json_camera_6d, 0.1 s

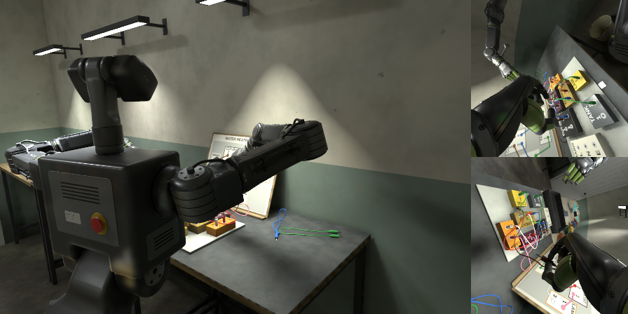R 29 74 1221, 18 74 64, -95 -3 30, 1, tips 18 34 106, 19 55 108, 7 45 63, -10 43 56, -22 41 51. L -341 86 1252, 33 77 55, -79 -9 61, 12, tips 18 -28 107, 17 -66 107, 6 -43 74, -10 -40 66, -22 -39 59. Base. Camera 564, -4 -98 -21
{"right": {"position": [0.029, 0.074, 1.221], "rotation": [-0.239, 0.669, -0.704, -0.954, -0.026, 0.299], "gripper": 0.001, "thumb": [0.018, 0.034, 0.106], "index": [0.019, 0.055, 0.108], "middle": [0.007, 0.045, 0.063], "ring": [-0.010, 0.043, 0.056], "little": [-0.022, 0.041, 0.051]}, "left": {"position": [-0.341, 0.086, 1.252], "rotation": [-0.516, 0.632, -0.578, -0.790, -0.091, 0.606], "gripper": 0.012, "thumb": [0.018, -0.028, 0.107], "index": [0.017, -0.066, 0.107], "middle": [0.006, -0.043, 0.074], "ring": [-0.010, -0.040, 0.066], "little": [-0.022, -0.039, 0.059]}, "base": [0.000, 0.000, 0.000]}

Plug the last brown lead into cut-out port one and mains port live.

{"right": {"position": [-0.008, 0.053, 1.211], "rotation": [-0.237, 0.685, -0.689, -0.954, -0.032, 0.297], "gripper": 0.000, "thumb": [0.019, 0.045, 0.101], "index": [0.020, 0.046, 0.102], "middle": [0.007, 0.045, 0.063], "ring": [-0.011, 0.042, 0.057], "little": [-0.022, 0.041, 0.051]}, "left": {"position": [-0.363, 0.085, 1.259], "rotation": [-0.507, 0.641, -0.576, -0.795, -0.089, 0.600], "gripper": 0.012, "thumb": [0.017, -0.027, 0.106], "index": [0.017, -0.066, 0.108], "middle": [0.006, -0.044, 0.075], "ring": [-0.010, -0.040, 0.066], "little": [-0.021, -0.039, 0.059]}, "base": [0.000, 0.000, 0.000]}
